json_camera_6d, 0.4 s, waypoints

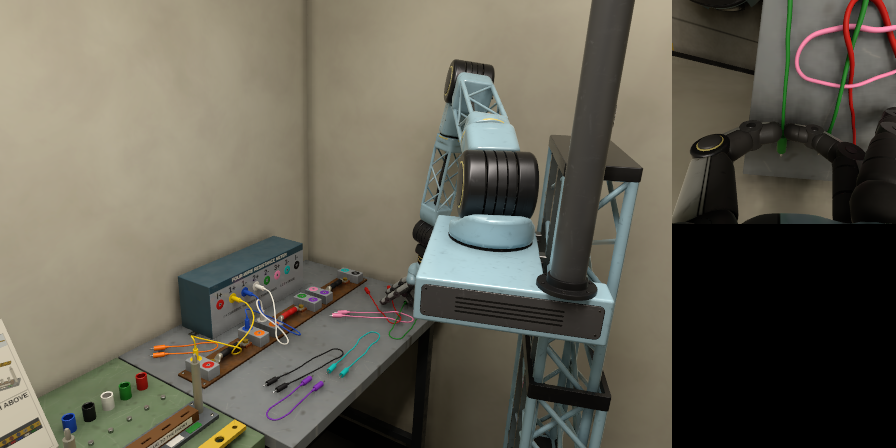R 283 279 1762, -2 89 45, -92 -19 34, 2, tips 0 -15 158, 30 124 157, 0 10 161, -30 125 157. Base. Camera 832, 1 -95 -32
{"arm": {"position": [0.283, 0.279, 1.762], "rotation": [-0.390, 0.410, -0.825, -0.921, -0.193, 0.339], "gripper": 0.002, "thumb": [0.000, -0.015, 0.158], "index": [0.030, 0.124, 0.157], "middle": [0.000, 0.010, 0.161], "ring": [-0.030, 0.125, 0.157]}, "base": [0.000, 0.000, 0.000]}

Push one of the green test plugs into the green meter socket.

{"arm": {"position": [0.283, 0.264, 1.758], "rotation": [-0.390, 0.410, -0.825, -0.921, -0.193, 0.339], "gripper": 0.000, "thumb": [0.000, -0.010, 0.157], "index": [0.030, 0.122, 0.159], "middle": [0.000, 0.003, 0.158], "ring": [-0.030, 0.121, 0.160]}, "base": [0.000, 0.000, 0.000]}
